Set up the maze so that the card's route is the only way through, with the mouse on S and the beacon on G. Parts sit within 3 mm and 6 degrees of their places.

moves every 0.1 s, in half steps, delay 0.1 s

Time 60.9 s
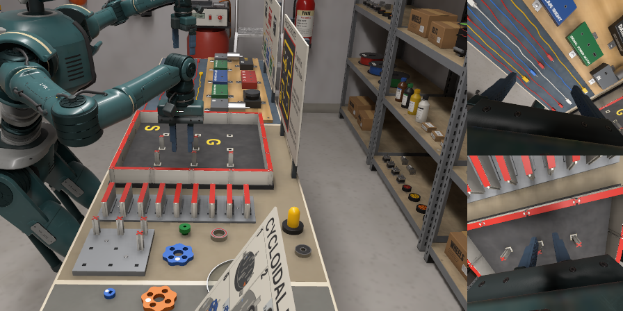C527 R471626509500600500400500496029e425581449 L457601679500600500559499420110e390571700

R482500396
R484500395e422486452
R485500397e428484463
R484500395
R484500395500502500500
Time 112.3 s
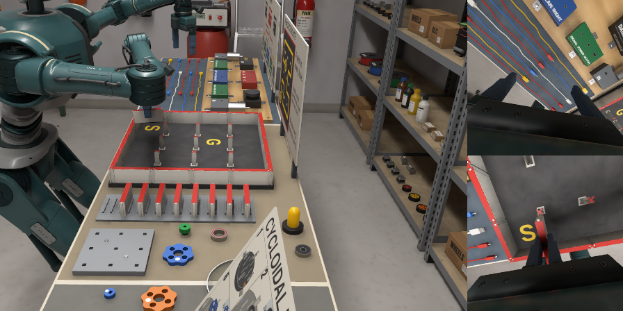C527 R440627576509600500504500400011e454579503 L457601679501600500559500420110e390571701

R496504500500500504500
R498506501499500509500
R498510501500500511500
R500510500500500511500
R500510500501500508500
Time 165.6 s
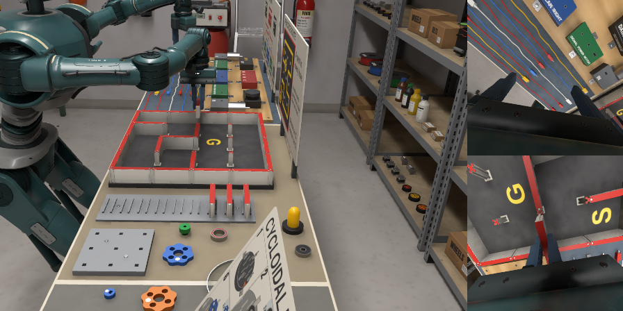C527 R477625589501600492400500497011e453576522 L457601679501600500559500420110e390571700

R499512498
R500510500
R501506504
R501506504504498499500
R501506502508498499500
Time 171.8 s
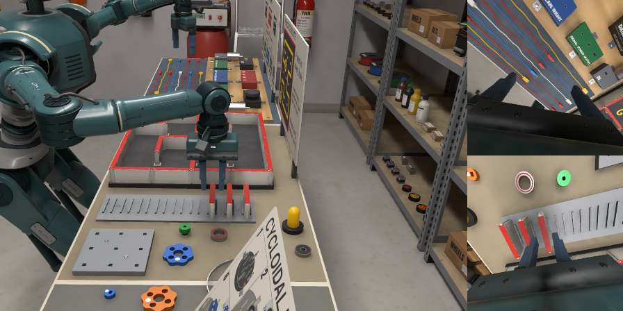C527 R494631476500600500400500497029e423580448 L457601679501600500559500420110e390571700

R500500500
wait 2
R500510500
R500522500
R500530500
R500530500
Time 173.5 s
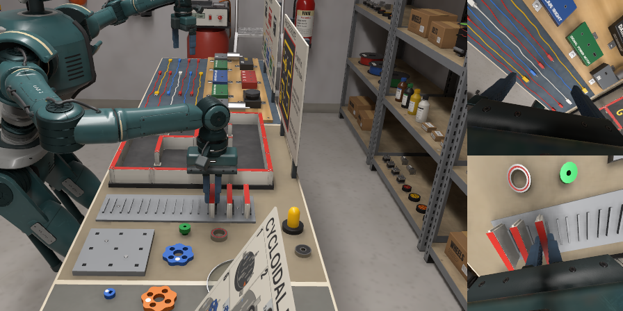C527 R493639475500600500400500497011e423583448 L457601679501600500559500420110e390571700

hold
R500498500
R500488500
R500472500
R500452500
R499438503500498500500
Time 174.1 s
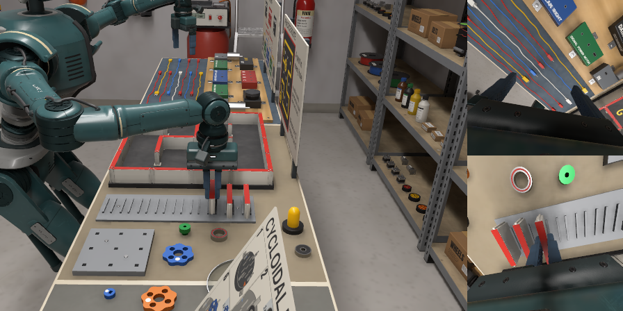C527 R494633476501600500400501497011e423581448 L457601679500600500559500420110e390571700

R500440511498486501500
R499450522498474501500
R499466537498466501500
R497482550498464501500
R498494556497466499500e518492515
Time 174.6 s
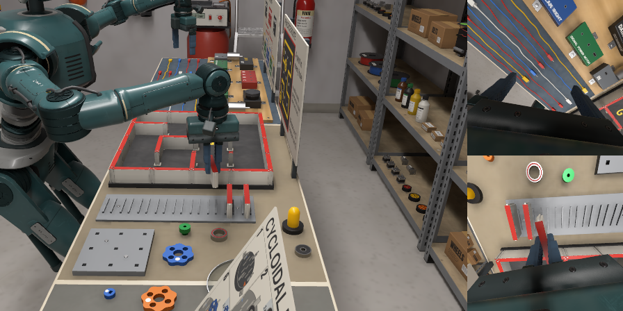C527 R493622483500600499404500473011e426577450 L457601679500600500559500420110e390571700

R496498559497466499500e519494516
R496498557500466500500e519496516
R498500556500466500500
R498500556499466498500
R498500558497466499500
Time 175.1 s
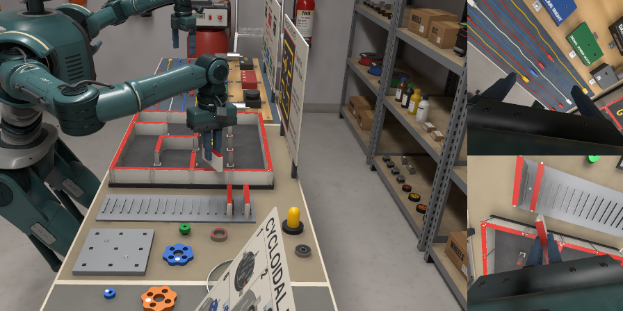C527 R492621499502600498418500443011e431576455 L457601679500600500559500420110e390571700

R498500558497468499500
R498500558499466498500
R498500556499466498500
R498500556499466498500
R496500557499466498500
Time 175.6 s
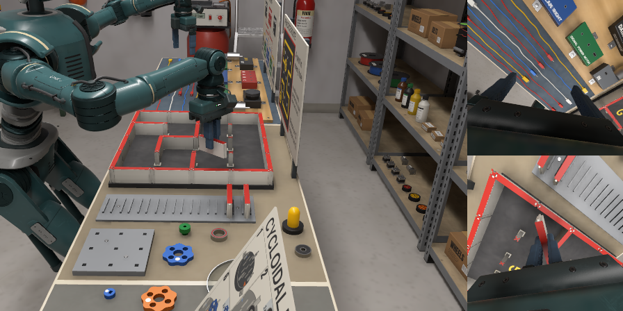C527 R492621515504600497440500420011e438576462 L457601679501600500559500420110e390571700

R496500559499466498500
R498500558499466498500
R498500556499466498500
R498500556499466498500
R498500558499466498500
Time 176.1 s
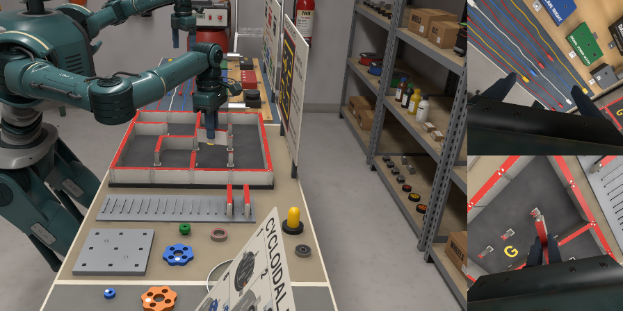C527 R491621531507600498469500405011e444576471 L457601679500600500559500420110e390571700

R498500558499466498500
R496502559499466498500
R496502559501466497500
R498504556502468499500
R498510546500480500500
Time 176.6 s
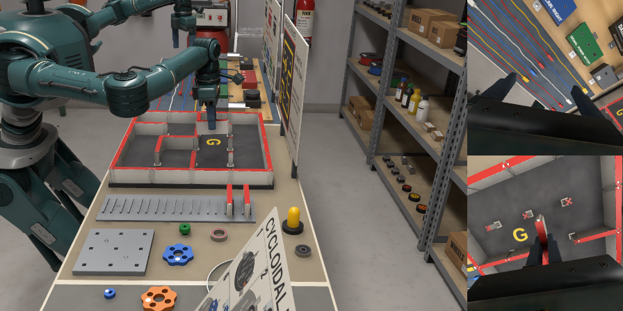C527 R490622547509600500501500400011e449576481 L457601679500600500559500420110e390571700

R498514535
R499512520
R500508506
R500504500
hold
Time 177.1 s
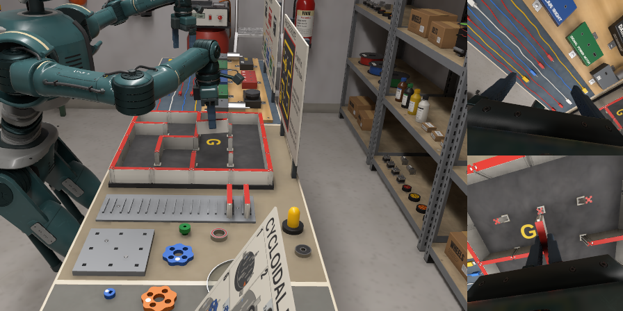C527 R490625552509600500504500400011e450577485 L457601679500600500559500420110e390571700

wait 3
R502504499
R502508499
R500510500
R500512500
R500510500
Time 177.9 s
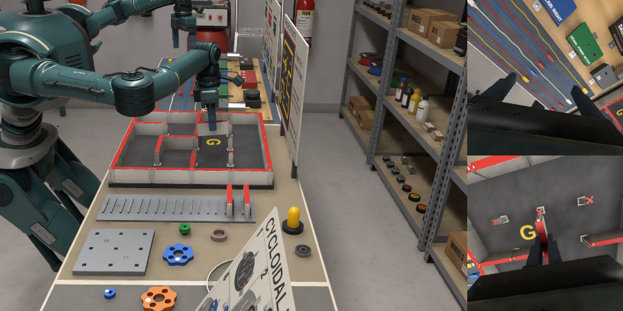C527 R490626552509600500504500400011e450578485 L457601679500600500559500420110e390571700

R497506499
R496506500500500504500
R498508501499500509500
R501508502500500511500
R503508501500500511500
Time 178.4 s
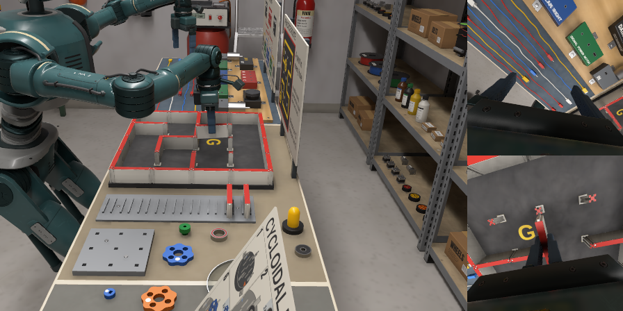C527 R490629552504600500504500400011e450579486 L457601679500600500559500420110e390571700

R502508499500500506500
R502510499
R502512499500500500500
R502510499
R501510502
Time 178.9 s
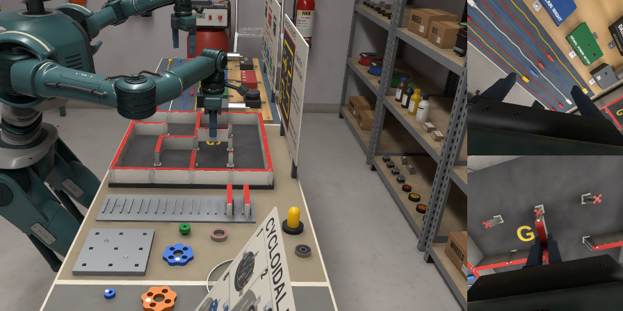C527 R490631552500600500504500400011e451581487 L457601679501600500559500420110e390571700

R500510500
R500510500
R500510500
R500510500
R500510500
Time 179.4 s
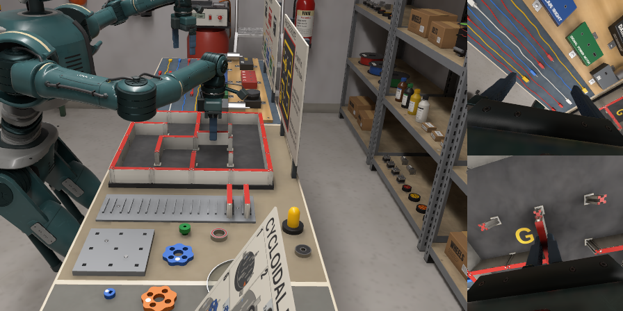C527 R490634552500600500504500400011e451582487 L457601679500600500559500420110e390571700

R500512500
R500512500
R500510500
R500510500
R500508500
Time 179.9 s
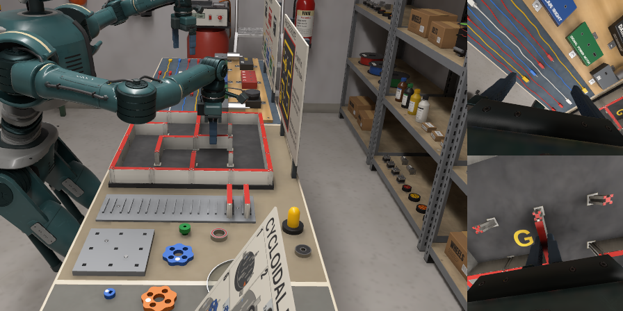C527 R490637552500600500504500400011e450584487 L457601679500600500559500420110e390571700

hold
hold
R500502500500500500518
hold
hold
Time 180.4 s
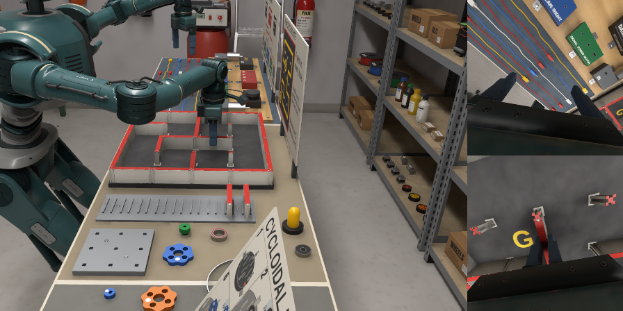C527 R490638552500600500504500400021e450584487 L457601679501600500559500420110e390571700

hold
hold
hold
R500488500
R500468500
R500452496500504500500
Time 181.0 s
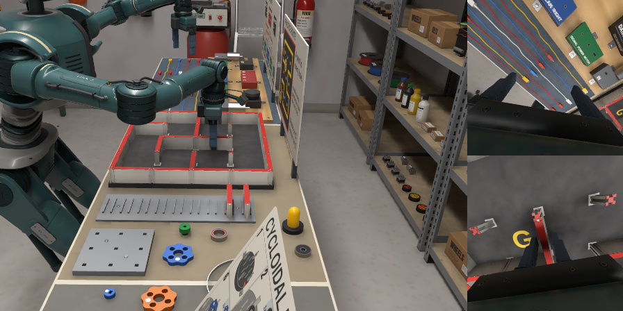C527 R490636552500600500504500400029e451582487 L457601679500600500559500420110e390571700

R502448489500510500500
R505458473500518500500
R509476454500528500500
R509488443500534500500
R511496443501536502500
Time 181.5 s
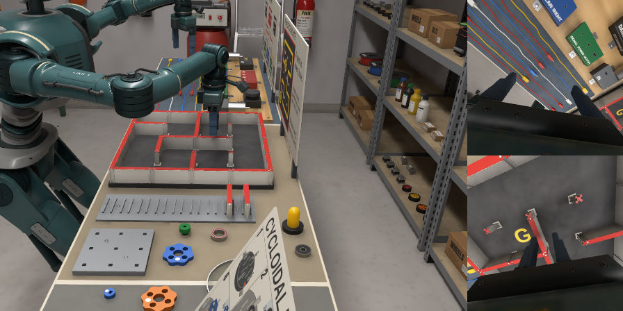C527 R492626544501600500487500401029e449578481 L457601679501600500559499420110e390571700

R510500441501536502500
R510502441500536500500
R510500441500536500500
R512500440500536500500
R512500440500536500500
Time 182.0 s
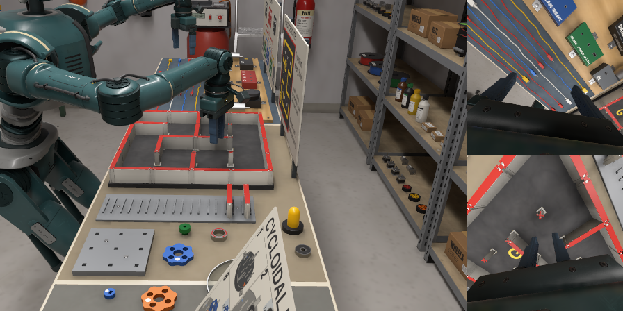C527 R494626528500600500454500411029e444579471 L457601679501600500559499420110e390571700

R510500441500536500500
R510500441498536501500
R510500441498536501500
R510500441500536500500
R510500441500536500500
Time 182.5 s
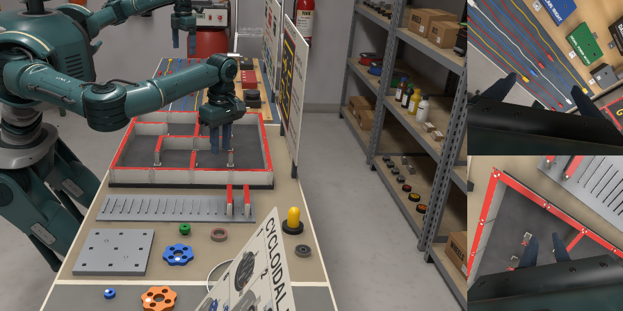C527 R497626512500600500426500432029e438579463 L457601679501600500559499420110e390571701

R511500443500536500500
R512500440500536500500
R512500440500536500500
R510500441500534500500
R510500441500536500500
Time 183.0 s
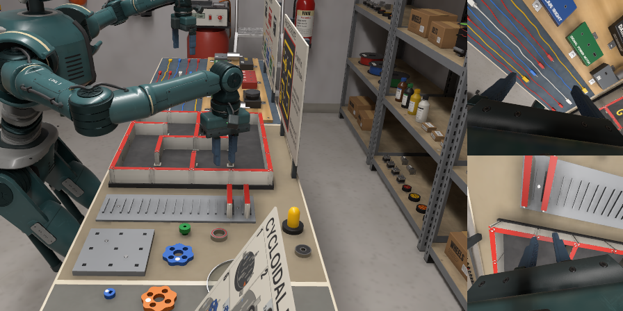C527 R500626495500600500408500461029e434578458 L457601679501600500559500420110e390571700

R510500441499536498500
R510502441497536499500
R511506443500534500500
R510514452500526500500
R505522466500512500500
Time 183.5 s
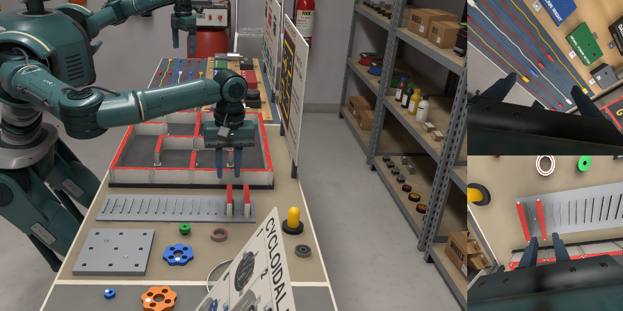C527 R503627479500600500400500494029e431579455 L457601679501600500559499420110e390571700

R502522482
R502516493
R500508500
hold
hold
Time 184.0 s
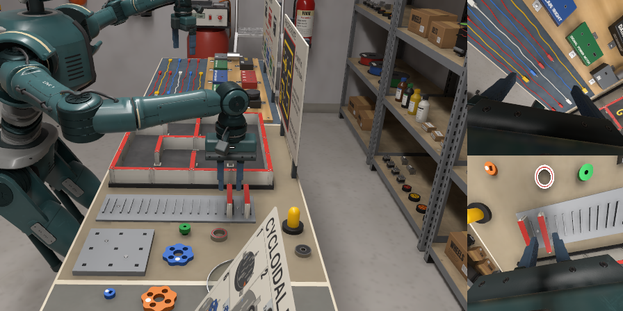C527 R503631476500600500400500496029e431580455 L457601679500600500559500420110e390571700

hold
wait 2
R500512500
R500522500
R500530500
R502532499
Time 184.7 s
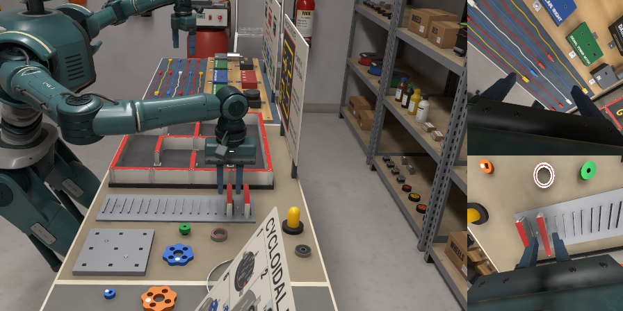C527 R503635476500600500400500496029e431582455 L457601679500600500559500420110e390571700

R500526500
R500520500
R500510500
hold
hold
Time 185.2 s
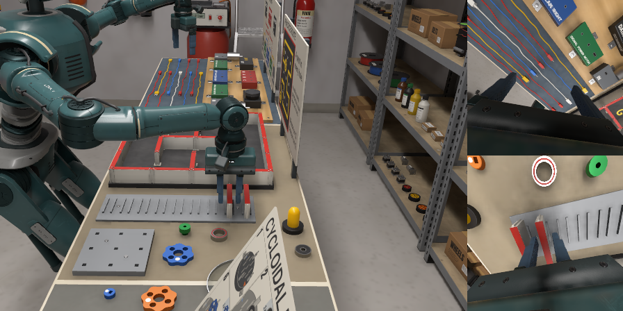C527 R503639476500600500400500496029e431583455 L457601679501600500559500420110e390571700

R500500500500502500471
hold
hold
hold
hold
hold
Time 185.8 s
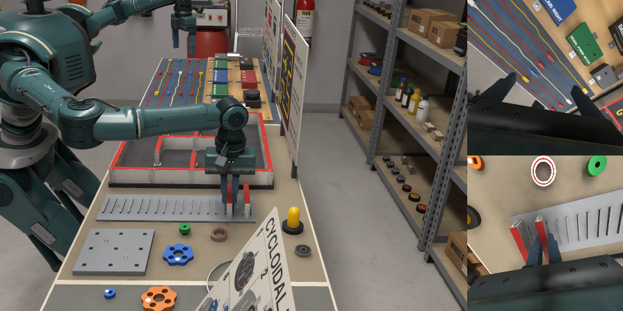C527 R503639476500600500400500497011e431583455 L457601679501600500559500420110e390571700

R500498500
R500486500
R500470500
R500448500e501470497
R500432504e504466500
R499434520498500501500
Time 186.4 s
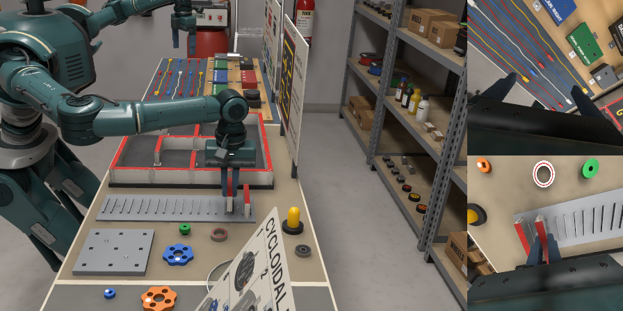C527 R503631476500600500400500497011e431578454 L457601679500600500559500420110e390571700

R500452540
R501472570496500501500
R501486594496500500500
R500496603496498500500
R499500607496498500500
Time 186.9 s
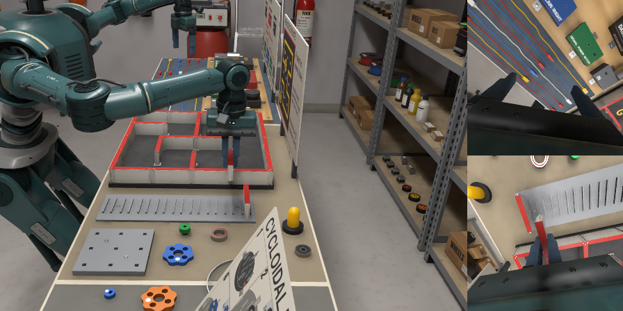C527 R503621493501600497400500497011e437576462 L457601679500600500559500420110e390571700

R499502607
R499500605498500501500
R499500605496500501500
R500500603496500500500
R500504596
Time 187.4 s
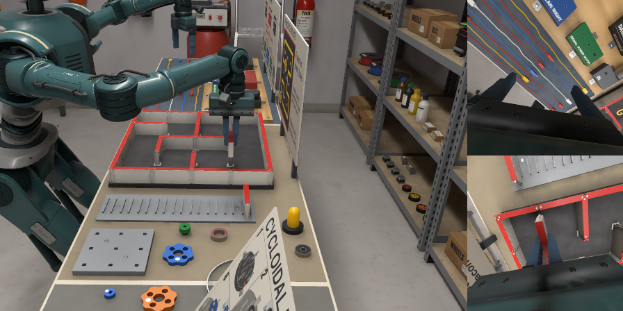C527 R503621522500600493400500496011e448576478 L457601679500600500559500420110e390571701

R499506584497500499500
R501510559
R501512538
R501512519
R498510507
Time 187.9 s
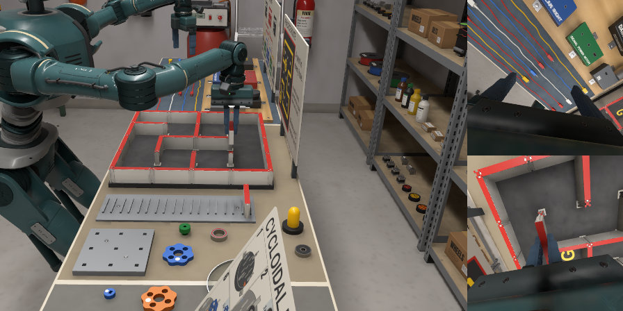C527 R503624540501600491400500496011e452576489 L457601679500600500559500420110e390571701

hold
hold
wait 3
R502502499
R501506497
R499512498
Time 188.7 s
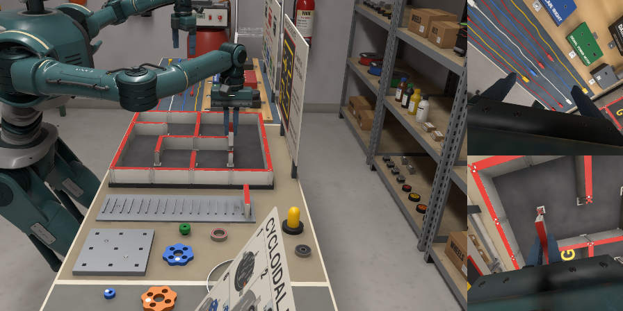C527 R503625540501600492400501496011e451577489 L457601679501600500559500420110e390571700

R499512498
R500510500
R500506504
R500506504504500500500
R501506502509500501500
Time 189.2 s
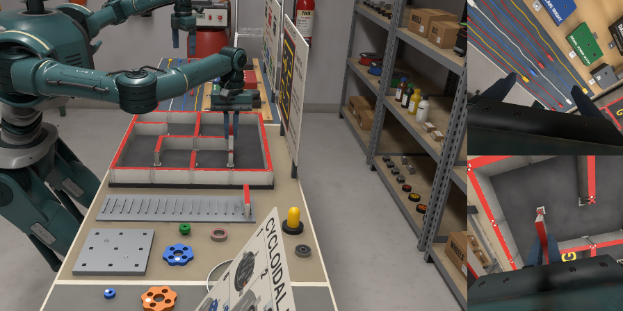C527 R503628540501600492400500496011e451578489 L457601679500600500559500420110e390571700

R501508497511500500500
R499508498509500501500
R499508498506500500500
R499510498
R499512498
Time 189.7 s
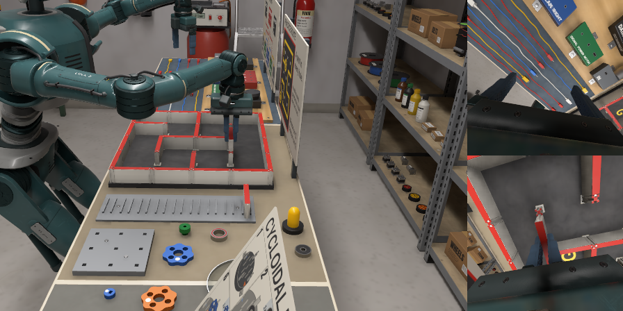C527 R503630540501600499400501496011e450581486 L457601679501600500559500420110e390571700

R500512500
R502512499
R500510500
R500510500
R500510500
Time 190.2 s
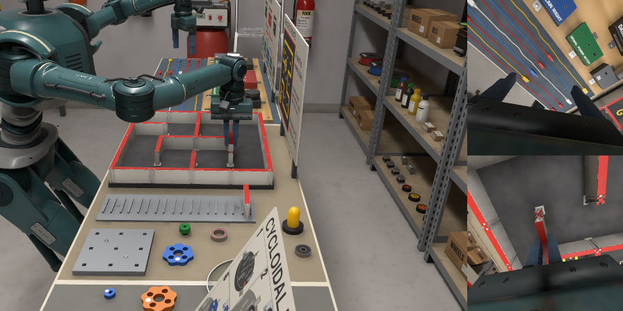C527 R503633540501600500400500496011e450582486 L457601679500600500559500420110e390571700

R500510500
R500510500
R500510500
R500510500
R500510500
